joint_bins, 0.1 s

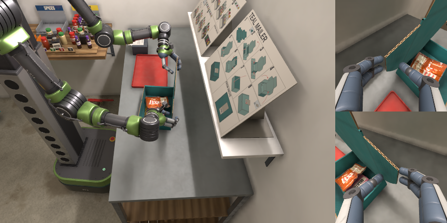R joints 15 18 79 62 -108 24, 633 -172 996, 56 56 -61, 71 -70 1, 34, tips 0 -26 146, 12 25 146, -12 25 147. L joints 15 17 80 62 -108 24, 632 178 996, 56 -55 -62, -70 -71 0, 34, tips 0 26 146, 12 -25 146, -12 -25 146. Torso joints 737. Base. Camera 650 -817 1806, -3 64 -77, 100 8 2

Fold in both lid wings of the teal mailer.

128 128 128 128 128 128 69 128 128 128 128 128 128 128 128 128 128 128 129 128 128 128 69 128 128 128 128 128 128 128 128 128 128 128 128 128
